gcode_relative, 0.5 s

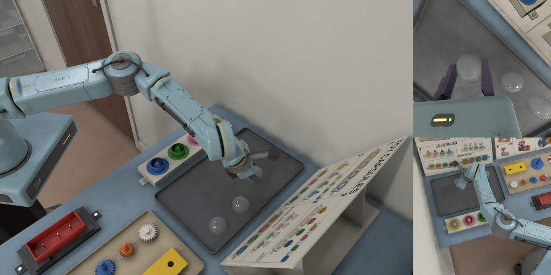R 808 29 53, 53 14 -83, 25 -97 0, 45. Base. Camera 755 -503 742, -11 69 -71, 99 15 -1

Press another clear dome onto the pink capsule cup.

G91 G1 X-89.3 Y66.7 Z43.4 A0.0 B-0.1 C6.7 S36.2
